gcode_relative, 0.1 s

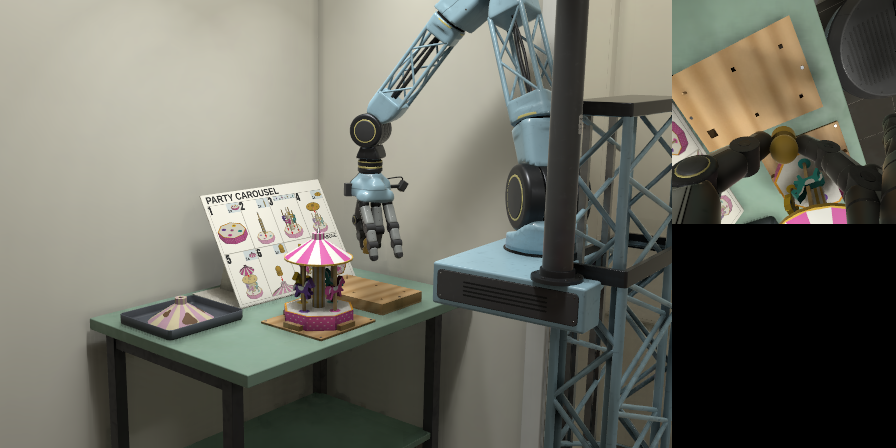R 555 -79 164, 2 -1 -100, -87 49 -2, 21, tips 0 -23 175, 30 105 172, 0 21 177, -30 99 174. Camera -664 1568 618, 61 -76 -19, -78 -63 1

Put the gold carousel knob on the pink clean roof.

G91 G1 X-3.8 Y16.5 Z14.8 A-0.3 B0.4 C1.6 S6.1
M100 (index) 0.0 1.7 -1.2
M100 (ring) 0.0 -1.8 0.7
